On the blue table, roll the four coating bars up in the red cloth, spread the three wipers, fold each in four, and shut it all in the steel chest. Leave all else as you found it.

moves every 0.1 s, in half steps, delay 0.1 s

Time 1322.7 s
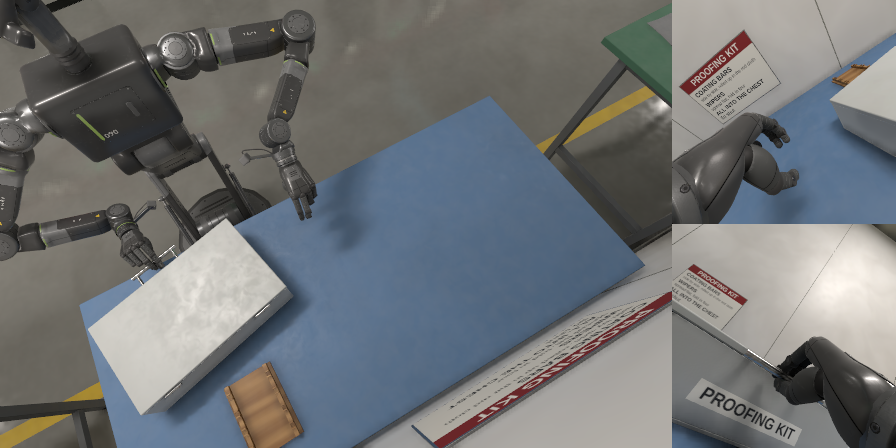C567 R355765330557546432529411465000t517541623i526554627m505543619r490543556l478541551e252736343 L463747365509594466454534582042t515482624i524424625m506425625r490460566l479461560e464697478

Rt498481501i499518498m501521505
Ri499518498r500498507l501498506
Rt499491501i498509500m501514503l500499504
Rt500499500i499501500m500508501r500499504l500500502
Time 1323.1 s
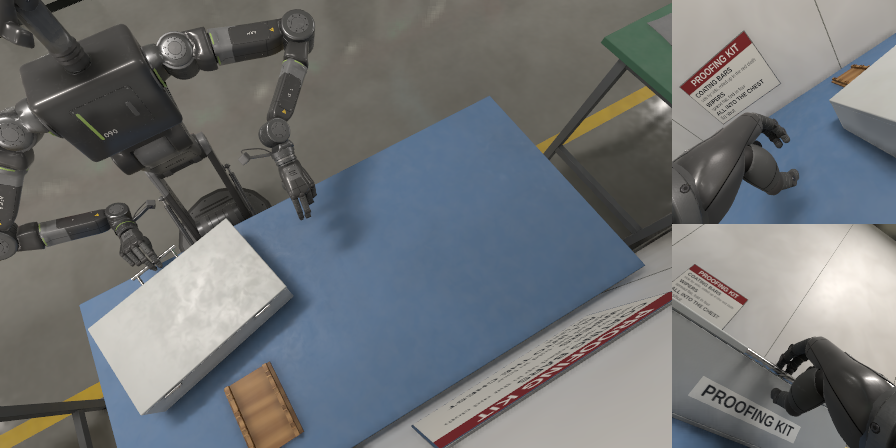C567 R354765331557546432530411465029t515524624i525572625m506564625r490540563l478539556e252736343 L462747365509594466454534582042t515482624i524424625m506425625r490460566l479461560e464697478

Rt500501500i499498500l500500502
Rt500501500m500502500r500500502
R499498502
Rl501500501
R497498500r500500501l501500501
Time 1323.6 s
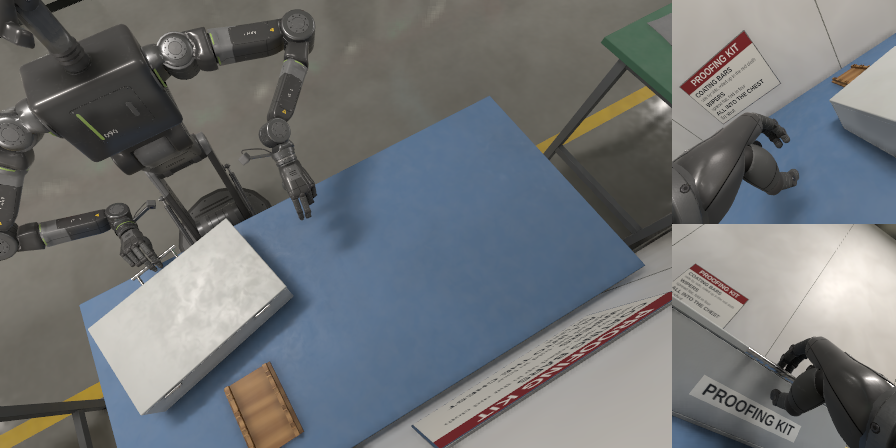C567 R354765331557546432530411464030t515524624i524570625m506569625r490540565l478539558e252736343 L462747365509594466454534582042t515482624i524424625m506425625r490460566l479461560e464697478

R497498500
hold
R496494502t500495500i500505500m500505500
R492492506
R490490512m500504500
